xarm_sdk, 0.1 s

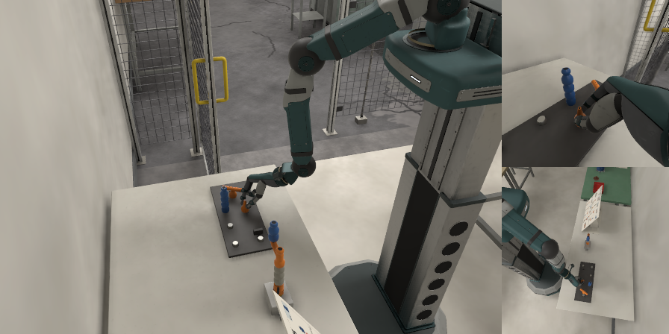R 515 -133 803, 58 31 -75, 47 -88 0, 2, tips 15 33 124, 16 56 125, 7 43 69. Camera 707 887 1740, -16 -78 -60, -98 22 -2
arm.set_servo_cartesian([515.1, -133.1, 803.5, -179.9, -41.4, 27.9])
arm.set_gripper_position(19)
arm.move_thumb(15.0, 32.5, 123.7)
arm.move_index(16.1, 55.9, 124.9)
arm.move_middle(6.6, 43.4, 69.5)

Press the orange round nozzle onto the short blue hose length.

arm.set_servo_cartesian([515.0, -123.9, 831.4, -179.9, -41.4, 28.9])
arm.set_gripper_position(0)
arm.move_thumb(16.0, 44.5, 120.3)
arm.move_index(18.0, 44.5, 120.4)
arm.move_middle(6.6, 43.4, 66.5)
